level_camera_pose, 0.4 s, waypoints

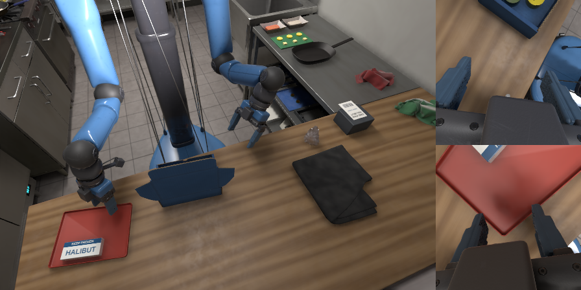R -386 680 265, -8 97 -24, -89 4 45, 60. L 68 621 500, -41 86 -32, -61 0 79, 94. Base. Camera 1553, -2 80 59, 100 3 0
R404670316492597476411504545060 L517655375459586468439500579094 B500500500

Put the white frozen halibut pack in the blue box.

R396672299485598484438503579060
